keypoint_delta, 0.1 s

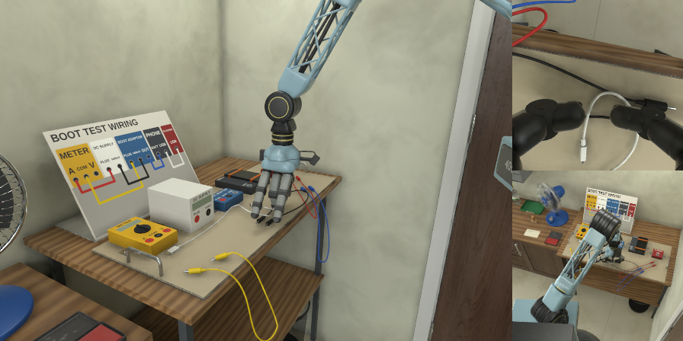R 73 406 926, 0 100 -1, -37 0 -93, 22, tips 0 -24 158, 30 124 157, 0 22 160, -30 125 157. Base. Camera 452, 0 32 95, 100 0 0

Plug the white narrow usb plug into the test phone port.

R499500501t500500500i500500500m500500500r500501500 B500500500
